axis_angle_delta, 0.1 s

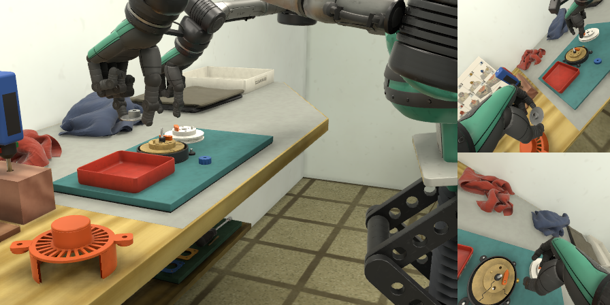R 568 -39 105, 0 1 -100, 86 -51 0, 24, tips 15 20 125, 15 74 126, 6 43 74, -10 40 66, -21 39 59. L 479 325 178, 0 1 -100, -90 43 1, 21, tips 15 -21 124, 15 -71 125, 6 -43 71, -10 -41 63, -21 -40 57. Base. Camera 170 1009 339, 24 -93 -28, -97 -24 -2

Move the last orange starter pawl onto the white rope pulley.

right position: -0.5 2.9 -0.2; rotation: 0.02 0.07 1.00 9.5; thumb: 0.0 0.0 0.0; index: 0.0 0.0 0.0; middle: 0.0 0.0 0.0; ring: 0.0 0.0 0.0; little: 0.0 0.0 0.0
left position: 0.0 0.0 0.0; gripper: 0.6; thumb: 0.0 -0.3 -0.1; index: 0.0 0.3 -0.1; middle: 0.0 0.0 0.0; ring: 0.0 0.0 0.0; little: 0.1 0.0 0.0
base: 0.0 0.0 0.0
